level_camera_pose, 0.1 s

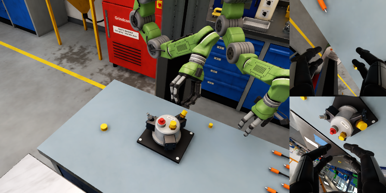R 142 569 583, -37 71 -60, 88 47 1, 30, tips 18 -23 147, 18 23 147, -18 23 147, -18 -23 147. L 458 701 571, -8 99 7, -87 -4 -49, 88, tips 18 55 147, 18 -50 147, -18 -50 147, -18 49 147. Base. Camera 1684, 0 69 73, 100 -1 0
R536642396463571440588547501030t500500500i500500500m500500500r500500500 L615675393492599507413496451088t500500500i500500500m500500500r500500500 B500500500

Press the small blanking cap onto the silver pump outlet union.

R524633392464575444592538492030m500499499r500501499 L601676399484598513421495439079t500492500i500503500m500503500r500497500
